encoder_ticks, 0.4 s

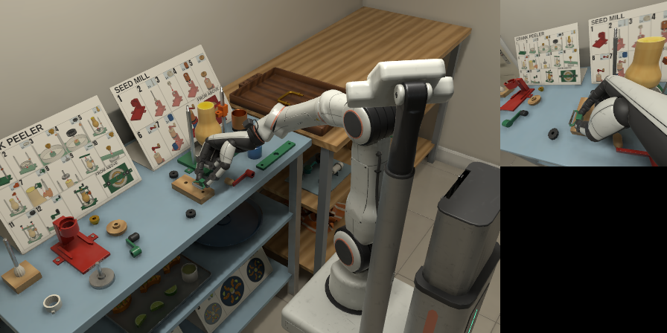R joints 21 -2 126 56 57 -63, 572 49 65, 5 70 -71, 100 -7 0, 1, tips 21 49 176, 24 82 178, 8 62 100, -14 57 89, -30 56 80. Torso joints 334. Base. Camera -325 853 985, 53 -60 -59, -77 -64 -4
2284,2024,3476,2685,2699,1328,1,21,49,176,24,82,178,8,62,100,-14,57,89,-30,56,80,334,0,0,2048

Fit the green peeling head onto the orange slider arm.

2345,2009,3374,2554,2815,1400,0,22,62,172,24,70,174,9,62,94,-15,58,83,-30,58,74,334,0,0,2048
